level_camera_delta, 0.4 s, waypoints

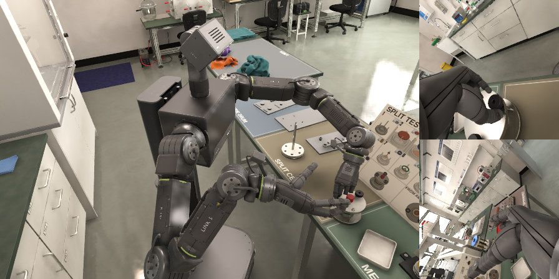R 216 443 404, 91 -5 40, 40 27 -88, 81, tips 13 -10 103, 18 89 104, 3 90 105, -11 90 102, -24 88 86. L 388 756 650, -1 100 -1, 58 1 82, 22, tips 13 -15 105, 13 -63 105, 5 -36 62, -8 -34 56, -18 -33 50. Base. Camera 852, -5 60 80, 100 8 0

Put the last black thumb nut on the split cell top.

R500500500500500500500 L510477533500488500501t500501500i500499500m500500500r500500500l501500500 B500500500
